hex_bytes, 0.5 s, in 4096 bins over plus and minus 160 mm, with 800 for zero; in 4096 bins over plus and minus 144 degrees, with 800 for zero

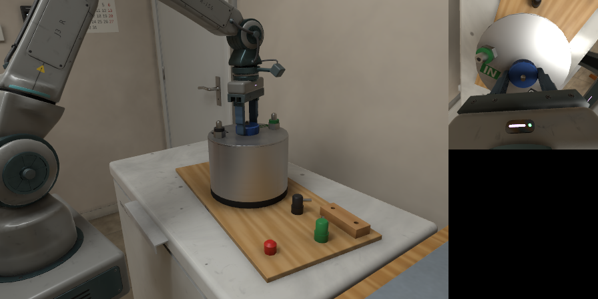R 50 221 806, 1 100 0, -51 0 -86, 59. Camera 416, -1 33 94, 100 4 0

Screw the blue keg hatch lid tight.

8058028017FF8008878E0
